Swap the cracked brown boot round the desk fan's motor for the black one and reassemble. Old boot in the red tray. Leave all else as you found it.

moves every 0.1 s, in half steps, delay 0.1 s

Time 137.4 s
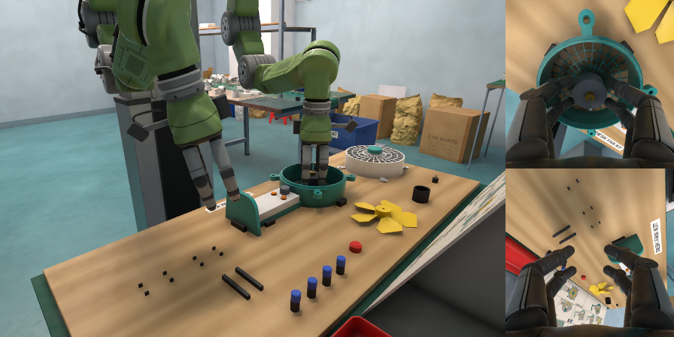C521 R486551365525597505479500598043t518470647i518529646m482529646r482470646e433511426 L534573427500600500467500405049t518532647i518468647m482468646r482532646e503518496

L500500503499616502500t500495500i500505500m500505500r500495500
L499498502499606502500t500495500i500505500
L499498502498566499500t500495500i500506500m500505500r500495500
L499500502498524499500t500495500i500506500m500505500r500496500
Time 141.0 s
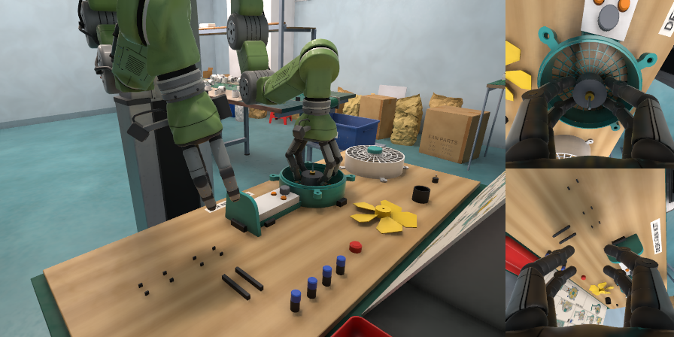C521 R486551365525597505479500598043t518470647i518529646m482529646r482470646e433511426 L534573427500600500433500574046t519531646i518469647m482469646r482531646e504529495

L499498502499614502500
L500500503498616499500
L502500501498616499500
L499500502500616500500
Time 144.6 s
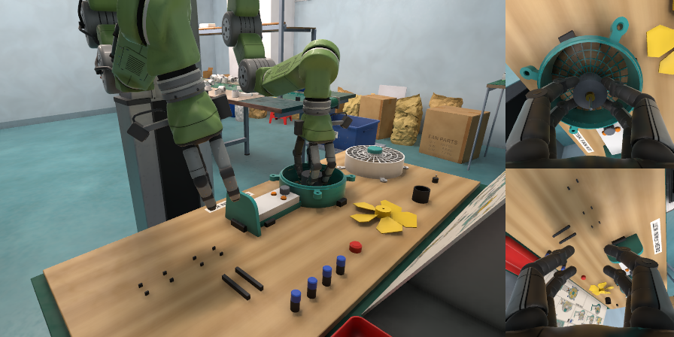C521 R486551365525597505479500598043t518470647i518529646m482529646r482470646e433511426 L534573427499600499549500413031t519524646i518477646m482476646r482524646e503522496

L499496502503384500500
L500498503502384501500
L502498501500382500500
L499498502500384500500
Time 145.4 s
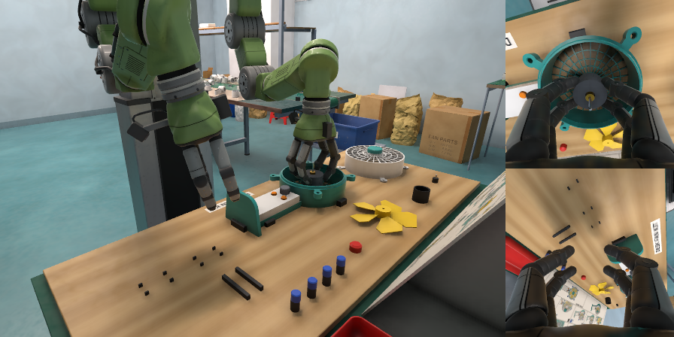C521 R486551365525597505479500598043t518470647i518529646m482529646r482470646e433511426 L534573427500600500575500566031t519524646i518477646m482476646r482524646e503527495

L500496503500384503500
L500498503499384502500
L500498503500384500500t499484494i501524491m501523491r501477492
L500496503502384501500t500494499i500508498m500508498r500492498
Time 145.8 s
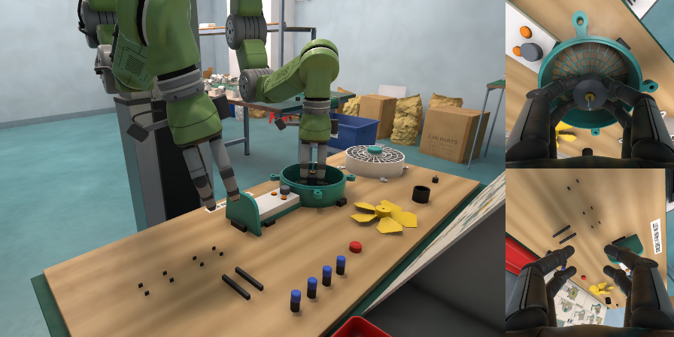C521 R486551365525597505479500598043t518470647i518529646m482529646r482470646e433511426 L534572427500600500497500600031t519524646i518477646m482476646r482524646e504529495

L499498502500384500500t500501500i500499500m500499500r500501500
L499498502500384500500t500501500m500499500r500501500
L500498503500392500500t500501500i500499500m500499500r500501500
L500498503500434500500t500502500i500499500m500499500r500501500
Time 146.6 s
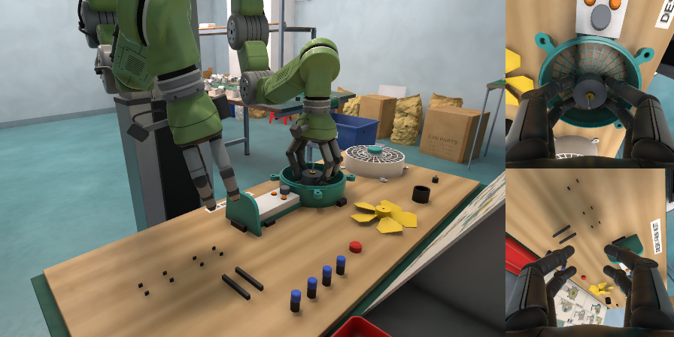C521 R486551365525597505479500598043t518470647i518529646m482529646r482470646e433511426 L534572427500600500441500581048t518532646i518468647m482469646r482532646e504530494

L499500502499614502500m500499500
L499500502498616499500i500501500
L499498502498618499500
L499498502500616500500
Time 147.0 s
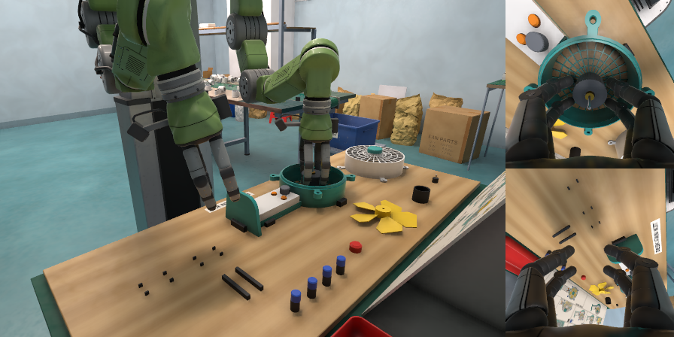C521 R486551365525597505479500598043t518470647i518529646m482529646r482470646e433511426 L534572427500600500526500597048t518532646i518468647m482468646r482533646e504528495

L500500503500614500500
L499498502500616500500
L499498502500616500500
L499498502498616499500
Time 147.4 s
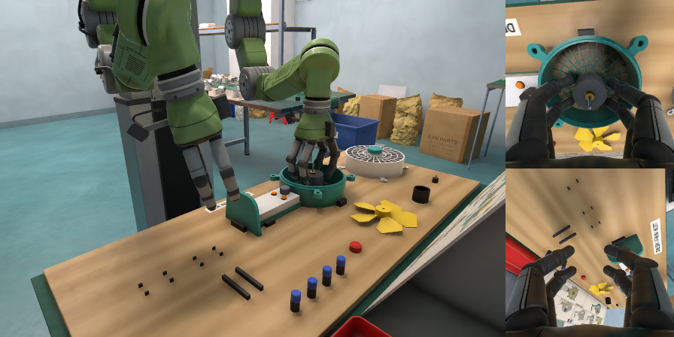C521 R486551365525597505479500598043t518470647i518529646m482529646r482470646e433511426 L534572427499600500591500542048t518532646i518468647m482468646r482533646e504526495

L500500503498616499500
L500500503500616500500
L499500502500616500500
L500498500498616499500
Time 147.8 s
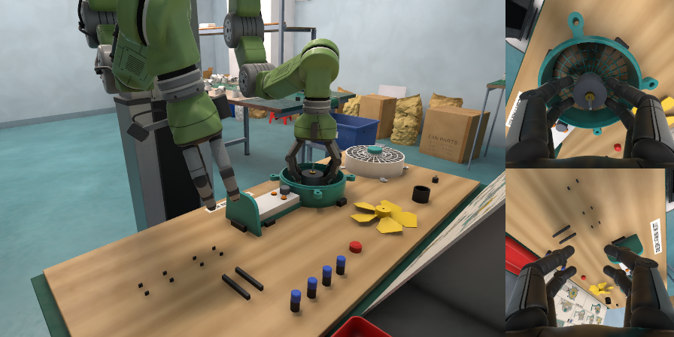C521 R486551365525597505479500598043t518470647i518529646m482529646r482470646e433511426 L534572427500600500590500456048t518532646i518468647m482468646r482533646e503524496

L499498502500616500500
L499498502500616500500
L500500503499616502500
L500498503497614500500
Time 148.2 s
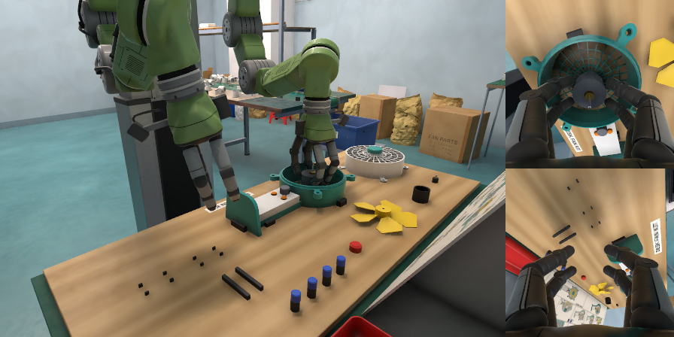C521 R486551365525597505479500598043t518470647i518529646m482529646r482470646e433511426 L534572427499600500522500402048t518532646i518468647m482468646r482533646e503522496

L499498502498614499500
L499498502498616499500
L497500503500616500500t500498500i500503500m500502500r500498500
L500500503500616500500t500495500i500505500m500504500r500496500
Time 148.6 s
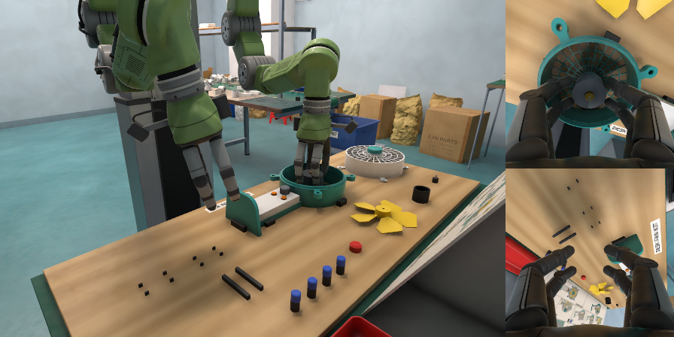C521 R486551365525597505479500598043t518470647i518529646m482529646r482470646e433511426 L534572427500600500439500421047t518531646i518469647m482468646r482532646e503519496

L500500503500608500500i500505500
L500498500498566499500t500495500i500505500m500504500r500496500
L499498502499524502500t500495500i500505500m500504500r500496500
Li500505500m500504500r500496500
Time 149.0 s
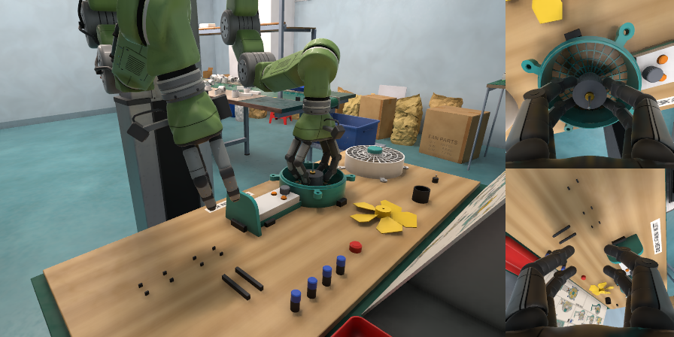C521 R486551365525597505479500598043t518470647i518529646m482529646r482470646e433511426 L534572427499600500407499463035t518525647i518474647m482473646r482527646e503517497

Lt500501500i500500499m500504501r500496501
L499500502500490500500t500499499i500501499m500500501r500501500
L499500502501450498500t500490497i500514496m500512497r500489497
L499498502501406498500t500482494i500524492m500522492r500479492
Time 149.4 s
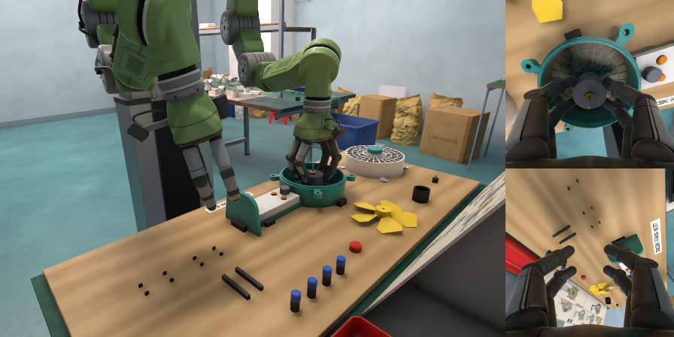C521 R486551365525597505479500598043t518470647i518529646m482529646r482470646e433511426 L534572427499600500415500448034t518525646i518475646m482474647r482526646e503518496

L499498502500388500500t500481494i500526491m500525490r500476491
L500498503500384500500t500480493i500528489m500527489r500474490
L499498502500384500500t500479492i500531487m500530487r500472489
L499498502500384500500t500478491i500532486m500531487r500470488
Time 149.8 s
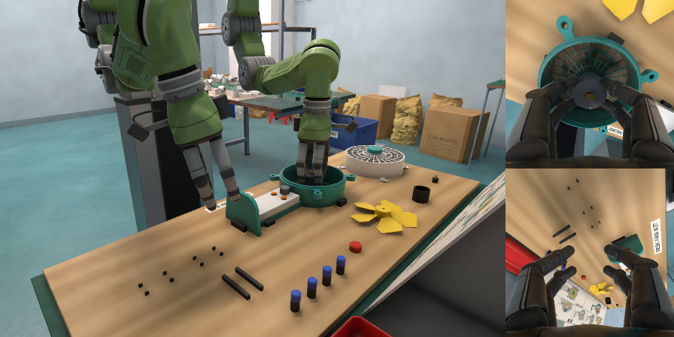C521 R486551365525597505479500598043t518470647i518529646m482529646r482470646e433511426 L534572427499600500484500401030t519523646i518476646m482476646r482524645e503521496

L499496502500384500500r500471488
L499496502500384500500
L499498502500384500500
L499498502502382501500
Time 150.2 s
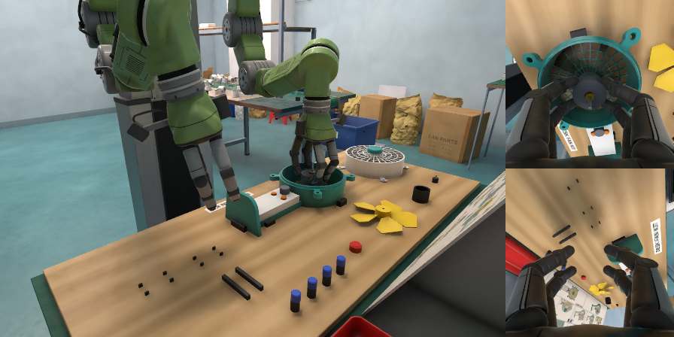C521 R486551365525597505479500598043t518470647i518529646m482529646r482470646e433511426 L534572427500600499567500426030t519523646i518477646m482476646r482524645e503524496

L499496502502384501500
L500498500500384500500
L500498500500384500500
L499496502500384500500
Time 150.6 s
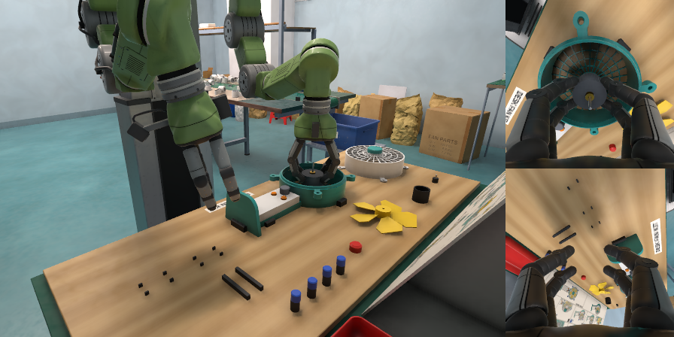C521 R486551365525597505479500598043t518470647i518529646m482529646r482470646e433511426 L534572427500600500600500505030t519523646i518477646m482476646r482524646e503526495

L499498502502384501500
L500498503500384500500
L500498503500384500500
L499498502500384500500
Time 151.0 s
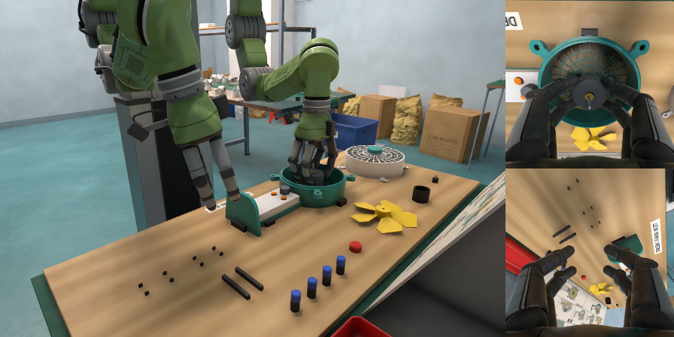C521 R486551365525597505479500598043t518470647i518529646m482529646r482470646e433511426 L534572427500600500559500581030t519523646i518477646m482476646r482524645e504528495

L499498502499384502500
L500498503499384502500
L500498503500384500500
L500500503502384501500
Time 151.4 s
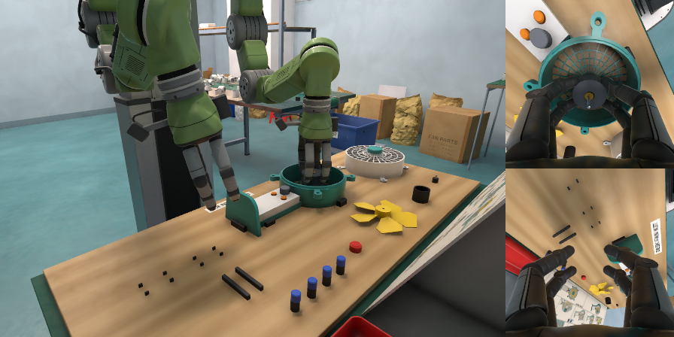C521 R486551365525597505479500598043t518470647i518529646m482529646r482470646e433511426 L534572427500600500475500597030t519523646i518476646m482476646r482524645e504530495

L500500503502384501500
L500498503500386500500
L500498503500398500500
L500496503500422500500
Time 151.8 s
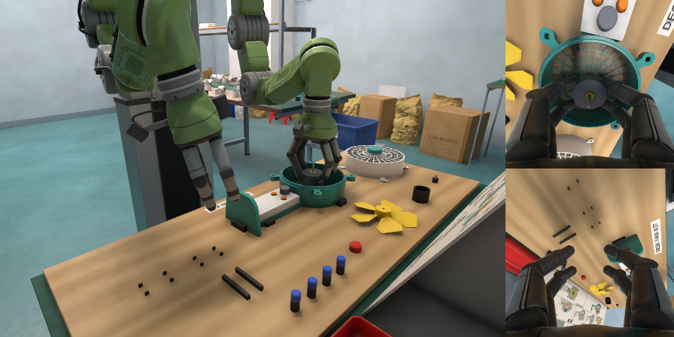C521 R486551365525597505479500598043t518470647i518529646m482529646r482470646e433511426 L534572427499600500411499546030t519523646i518476646m482476646r482524645e504531494

L500496503500478500500
L499496502500530500500i501532486m501530486r501471487
L499498502500540500500t499481493i501528489m501527489r501474490
L499496502498528499500t499479492i501530488m501529487r501472489
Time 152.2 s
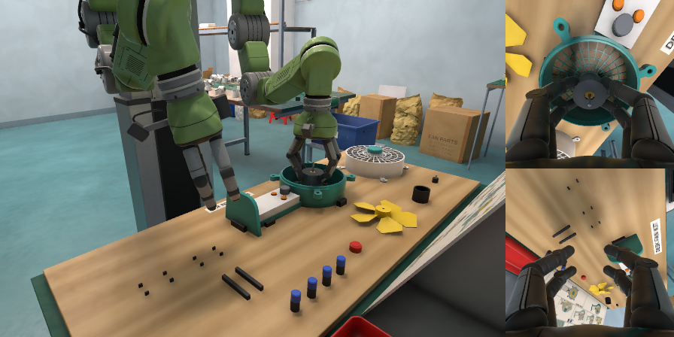C521 R486551365525597505479500598043t518470647i518529646m482529646r482470646e433511426 L534571427499600500413499549030t519523646i518477646m482476646r482524645e504531494

L499492502498514499500i501532487m501530487r501471488
L499490502t499484495i501523492m501522492r501479493
L500492503t499485495i501522492m501521492r501480493
Li502522492m501521492r502480493
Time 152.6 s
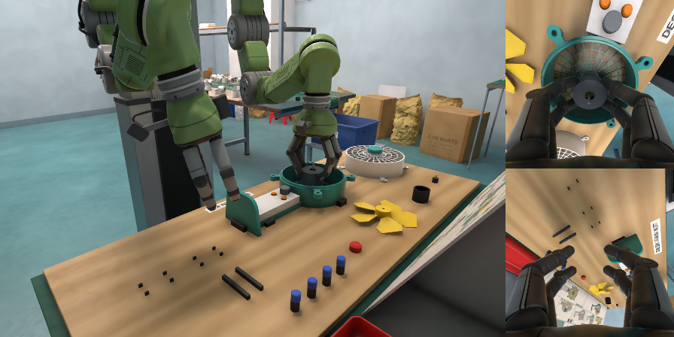C521 R486551365525597505479500598043t518470647i518529646m482529646r482470646e433511426 L534570427500600500416500554031t519523646i518476646m482476646r482524646e504530494

L499496502i502522493m502521492r502479493
Li502522493m502521492r502479493
Li502522493m502521492r502479493
L500498503i502523492m502522492r502479493
Li502523492m502522492r502479493
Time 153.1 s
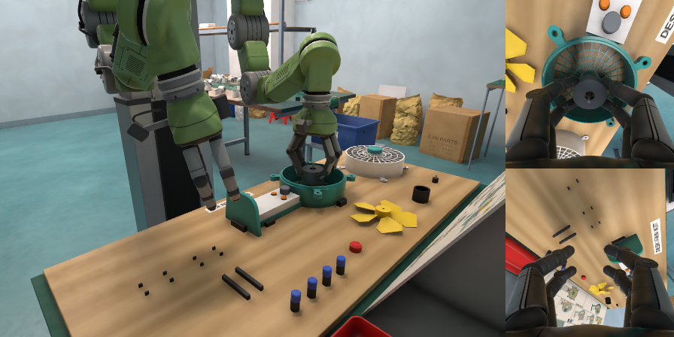C521 R486551365525597505479500598043t518470647i518529646m482529646r482470646e433511426 L534569427500600500416500554031t519523646i518476646m482476646r482524646e504530494

Li502523492m502522492r502479493
Li502523492m502522492r502479493
Li502522492m502522492r502479493
L499498502i502522492m502522492r502479493
L499488502i502522492m502522492r502479493
L499476502i502523492m502522492r502479493
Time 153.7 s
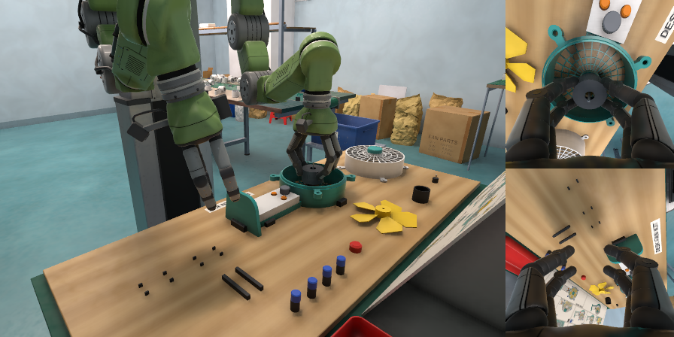C521 R486551365525597505479500598043t518470647i518529646m482529646r482470646e433511426 L534568427500600500416500554031t519523646i518476646m482476646r482524646e504530494

L500460500500502500500i502523492m502522492r502479493
L500448500502506501500i502522492m502522492r502479493
L503450503502518501500i502522492m502522492r502479493
L509458502500532500500i502522492m502522492r502479493
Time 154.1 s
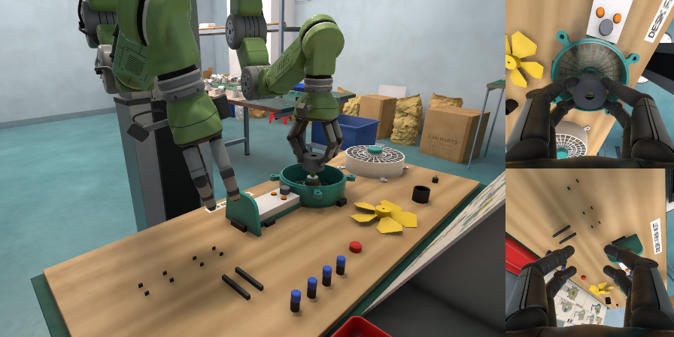C521 R486551365525597505479500598043t518470647i518529646m482529646r482470646e433511426 L535559427499600500420499560031t519523646i518476646m482476646r482524646e505524492

L527474503500550500500i502522492m502522492r502479493
L546488503500568500500t499482493i502526490m502525490r502476491
L562498502500582500500t499480492i502529488m502528488r502473489
L574504501498590499500t499478491i502532486m502531486r502470487
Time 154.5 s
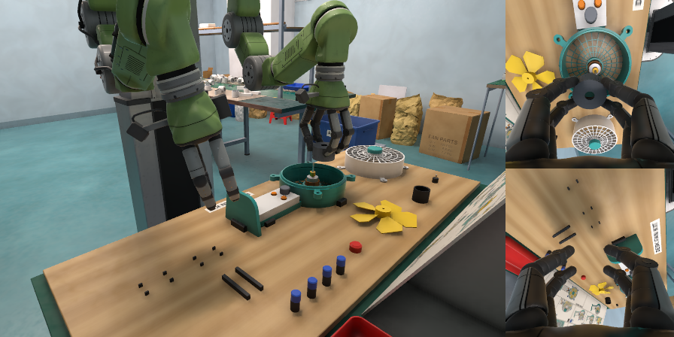C521 R486551365525597505479500598043t518470647i518529646m482529646r482470646e433511426 L544555427499600501458499591031t518523646i518476646m482476646r482524646e508518490

L575508502498592499500i502531486m502531486r502470487
L575510502498592499500i502531486m502531486r502471487
L577516501498592499500i502531486m502531486r502471487
L578526502498590499500i502531487m502530486r502471488
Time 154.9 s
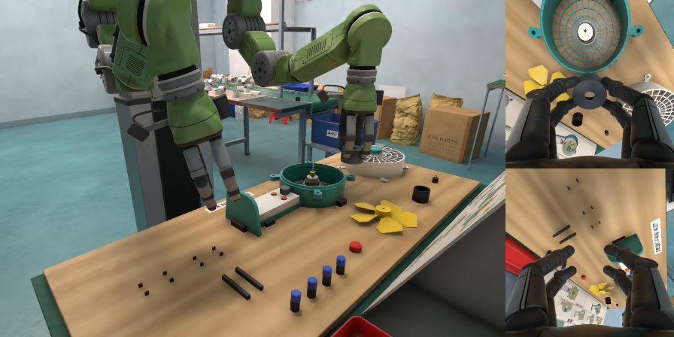C521 R486551365525597505479500598043t518470647i518529646m482529646r482470646e433511426 L561558427499600500526500597030t518523646i518477646m482476646r482524645e516515486

L575538502498582499500i502531487m502530486r502471488
L564548503498570499500i502531487m502530486r502471488
L543556503500548497500i502531487m502530487r502471488
L521558503498526496500i502531487m502530487r502471488
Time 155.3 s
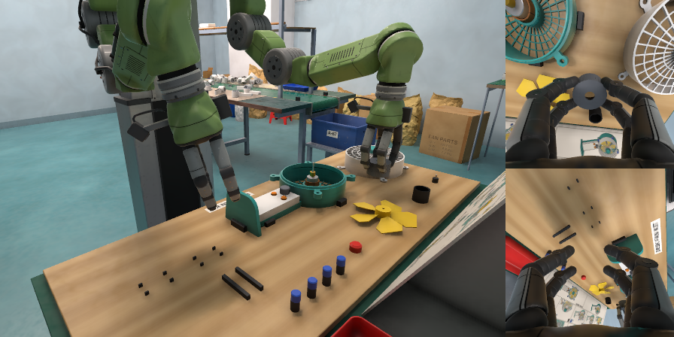C521 R487551365525597505479500598043t518470647i518529646m482529646r482470646e433511427 L575569427499600501571500571030t518523646i518477646m482476646r482524645e523515482

L506548502497512497500i502531487m502530487r502471488
L499532502t499483494i502524491m502524491r502477492
L497518500t500494498i501509498m501508498r501492498
L497510500t500501500i500499500m500499500r500501500
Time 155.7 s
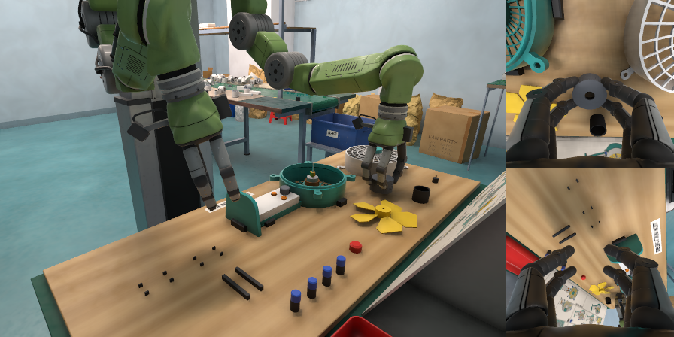C521 R486551365525597505479500598043t518470647i518529646m482529646r482470646e433511427 L576577427499600500575500567031t518524646i518476646m482476646r482524646e523517483

Lt500501500i500499500m500499500r500501500
Lt500502500i500499500m500499500r500501500
Lt500502500i500498500m500499500r500501500
Lt500506500i500494500m500495500r500505500
Lt500507500i500493500m500493500r500507500
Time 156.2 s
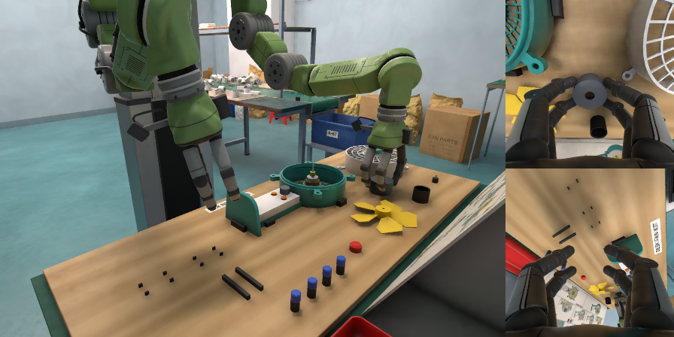C521 R486551365525597505479500598043t518470647i518529646m482529646r482470646e433511426 L576577427500600500574500567039t519528646i518472647m482472646r482528646e523518483

Lt500504500i500495500
Li500498500m500498500r500502500
L500494503
L500486503
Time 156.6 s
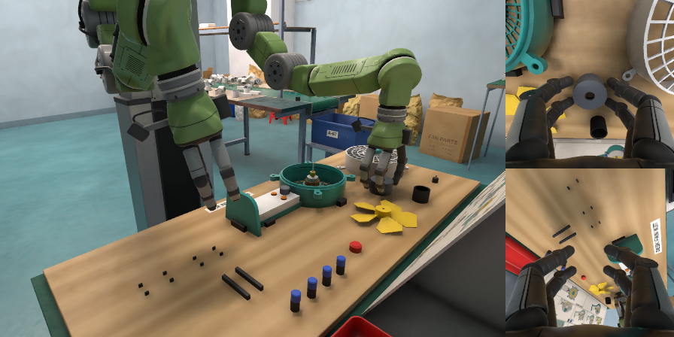C521 R486551365525597505479500598043t518470647i518529646m482529646r482470646e433511426 L576577427500600500574500567048t519532646i518468647m482467646r482533646e523518483

L497470500500502500500
L494454500500504500500
L486438498498514499500t500495500i500505500m500504500r500496500
L471426496497526497500
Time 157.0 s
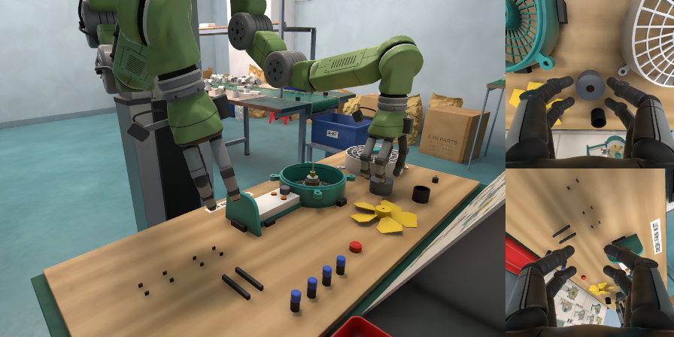C521 R486551365525597505479500598043t518470647i518529646m482529646r482470646e433511426 L575568427500600499578500563046t519531646i518469647m482468646r482532646e522515483

L450430496495540496500i500505500m500504500
L426444493493556496500t500499500i500502500m500501500r500499500
L404464491491568498500t500494499i500509498m500509499r500492499
L389482490489574498500t500499500i500501500m500501500r500499500
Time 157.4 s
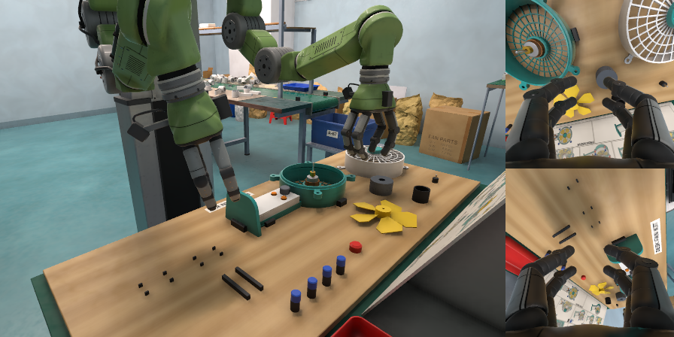C521 R486551365525597505479500598043t518470647i518529646m482529646r482470646e433511426 L557555424502600492598500521032t519525646i518476646m482475646r482526646e513514488

L385498492487574499500t500496499i500505499m500505499r500495499
L392510493490570502500t500502501i500496501m500498501r500501501
L416522495492556503500r500501501
L448532499493536505500
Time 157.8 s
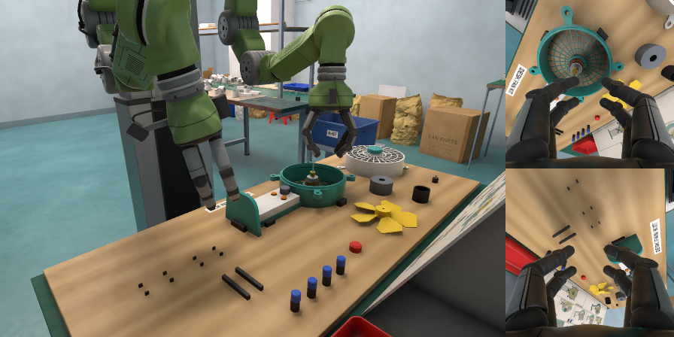C521 R486551365525597505479500598043t518470647i518529646m482529646r482470646e433511426 L537557423497599485598499478034t519525647i518475646m482474646r482526646e504517497

L472532502497518503500
L484524500499508502500t500501500
L492516501499504502500
L497510503
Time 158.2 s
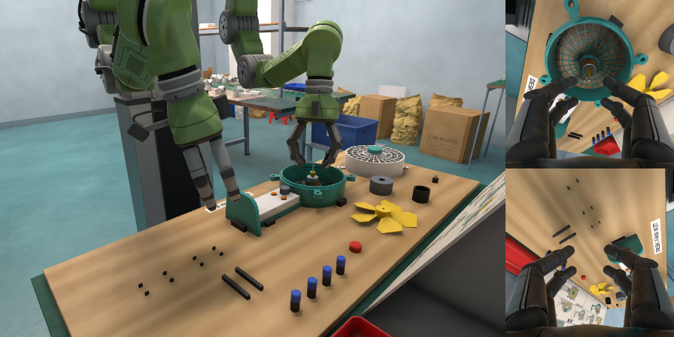C521 R486551365525597505479500598043t518470647i518529646m482529646r482470646e433511426 L533563422494599484595500469037t519526647i518474647m482474647r482526646e502519499

L500508503
L499504502
hold
L499500502
